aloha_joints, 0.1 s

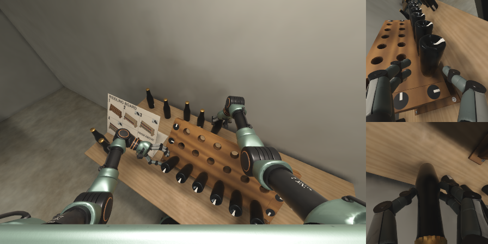R joints 41 2 46 7 -74 -88, 674 -234 161, 23 9 -97, 6 99 10, 41, tips 0 -29 145, 12 32 147, -12 27 146. L joints 15 8 67 65 -103 -74, 433 106 167, -25 -84 -49, -41 55 -73, 64, tips 0 41 145, 12 -40 147, -12 -41 147. Torso joints 867. Base. Head 0 52. Camera 132 0 862, 62 0 -79, 0 -100 0
[0.255, 0.138, 1.174, 1.138, -1.791, -1.287, 0.51, 0.000, 0.041, 0.145, 0.012, -0.040, 0.147, -0.012, -0.041, 0.147, 0.717, 0.030, 0.811, 0.119, -1.299, -1.539, 0.33, 0.000, -0.029, 0.145, 0.012, 0.032, 0.147, -0.012, 0.027, 0.146, 0.867, 0.000, 0.000, 0.000, 0.000, 0.900]

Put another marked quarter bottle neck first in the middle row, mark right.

[0.261, 0.181, 1.255, 1.240, -1.741, -0.959, 0.59, 0.000, 0.046, 0.145, 0.012, -0.046, 0.147, -0.012, -0.045, 0.147, 0.667, 0.051, 1.004, 0.338, -1.391, -1.421, 0.21, 0.000, 0.004, 0.131, 0.012, 0.003, 0.138, -0.012, 0.004, 0.138, 0.867, 0.000, 0.000, 0.000, -0.002, 0.900]
